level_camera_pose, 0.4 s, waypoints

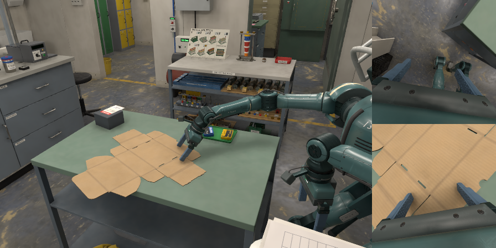R -41 688 1083, -56 82 -7, -12 0 99, 110. L 326 577 580, 1 100 -1, 4 1 100, 110. Base. Camera 706, -1 45 89, 100 3 0
R490672521444582493488500599110 L582644395501600499504501600110 B500500500

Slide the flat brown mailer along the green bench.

R504675501453588499499500600110 L581644395501600499504501600110
